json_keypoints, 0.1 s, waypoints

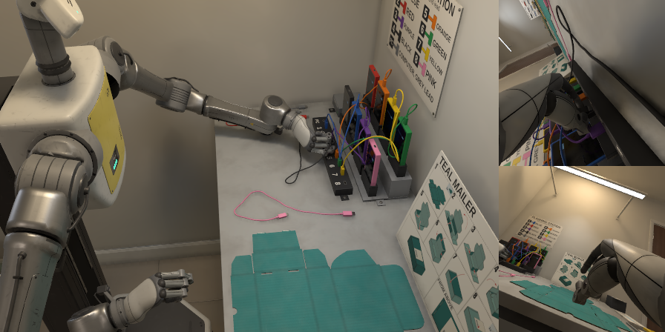R 275 -237 99, 84 31 -44, 47 -2 88, 9, tips 17 33 122, 18 68 124, 7 47 81, -11 44 71. L 733 299 51, 96 -2 -28, 5 100 9, 2, tips 18 -38 122, 19 -64 123, 7 -49 68, -11 -46 60. Base. Camera 398 -912 1025, 3 76 -65, 100 -8 -4
{"right": {"points": [174.2, -274.6, 152.0, 268.6, -237.0, 86.6, 282.1, -237.6, 112.2], "thumb": [16.7, 32.6, 122.0], "index": [18.0, 68.4, 123.8], "middle": [7.2, 47.0, 80.6], "ring": [-10.7, 43.8, 71.5]}, "left": {"points": [618.1, 301.8, 84.3, 734.0, 310.3, 52.3, 732.9, 288.2, 50.4], "thumb": [17.6, -38.0, 122.1], "index": [18.7, -64.2, 122.8], "middle": [6.7, -48.6, 67.8], "ring": [-11.4, -46.4, 60.2]}, "base": [0.0, 0.0, 0.000]}

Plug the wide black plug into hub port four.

{"right": {"points": [173.9, -275.5, 151.4, 268.4, -237.5, 86.3, 282.0, -238.3, 112.3], "thumb": [16.9, 32.7, 122.0], "index": [17.9, 68.3, 123.8], "middle": [7.1, 47.1, 80.7], "ring": [-10.8, 44.0, 71.2]}, "left": {"points": [617.0, 302.4, 77.8, 733.2, 309.5, 47.1, 732.3, 289.6, 45.4], "thumb": [18.6, -55.1, 115.0], "index": [21.8, -48.1, 115.3], "middle": [6.7, -48.6, 67.0], "ring": [-11.5, -46.4, 60.3]}, "base": [0.0, 0.1, 0.000]}
